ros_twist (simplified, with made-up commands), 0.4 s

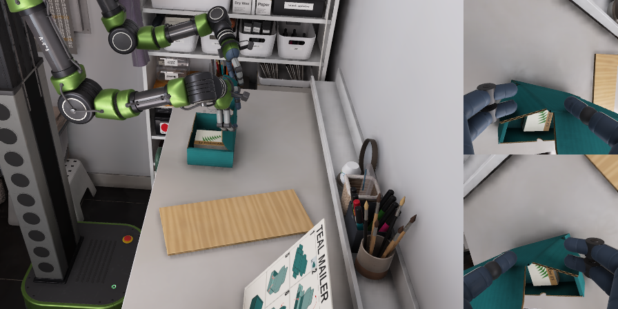R 618 -137 196, 35 32 -88, -24 -87 -42, 54, tips 0 -37 133, 12 35 134, -12 35 135. L 628 88 196, 32 -35 -88, 15 -90 41, 54, tips 0 36 133, 12 -35 134, -12 -35 135. Base. Camera 608 -1318 923, 0 81 -59, 100 3 5

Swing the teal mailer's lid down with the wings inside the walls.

right_twist: {linear: {x: -0.092, y: 0.037, z: -0.023}, angular: {x: 0.38, y: 0.16, z: -0.52}}
right_gripper: {position: 0.054}
right_thumb: {thumb_x: 0.000, thumb_y: 0.000, thumb_z: 0.000}
right_index: {index_x: 0.000, index_y: 0.000, index_z: 0.000}
right_middle: {middle_x: 0.000, middle_y: 0.000, middle_z: 0.000}
left_twist: {linear: {x: -0.094, y: -0.030, z: -0.024}, angular: {x: -0.36, y: 0.18, z: 0.56}}
left_gripper: {position: 0.054}
left_thumb: {thumb_x: 0.000, thumb_y: 0.000, thumb_z: 0.000}
left_index: {index_x: 0.000, index_y: 0.000, index_z: 0.000}
left_middle: {middle_x: 0.000, middle_y: 0.000, middle_z: 0.000}
cmd_vel: {linear: {x: 0.000, y: 0.000}, angular: {z: 0.000}}
